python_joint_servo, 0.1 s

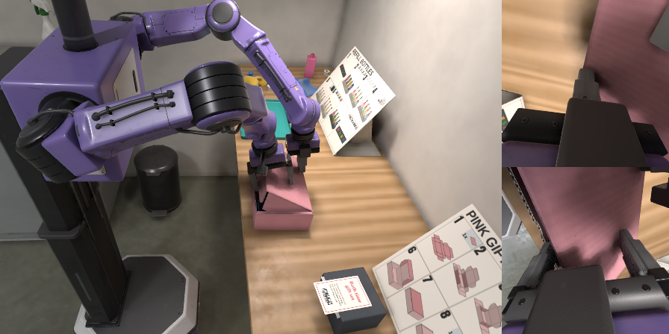R joints 117 6 45 100 -71 -54 12, 501 -22 959, 28 -1 -96, 96 -1 28, 94. L joints 108 4 40 70 -42 -58 -24, 603 61 945, 15 0 -99, -99 -2 -15, 0. Torso joints 845. Base. Camera 341 -711 1632, 10 74 -66, 100 -6 7
right.servo_j([2.035, 0.109, 0.783, 1.738, -1.231, -0.934, 0.205])
right.gripper.move(0.094)
left.servo_j([1.876, 0.062, 0.693, 1.213, -0.733, -1.006, -0.423])
left.gripper.move(0.000)
torso.move(0.845)
base.move(0.000, 0.000, 0.000)

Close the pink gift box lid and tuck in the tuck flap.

right.servo_j([1.960, 0.141, 0.829, 1.647, -1.045, -1.015, 0.033])
left.servo_j([1.876, 0.068, 0.696, 1.213, -0.721, -1.020, -0.432])
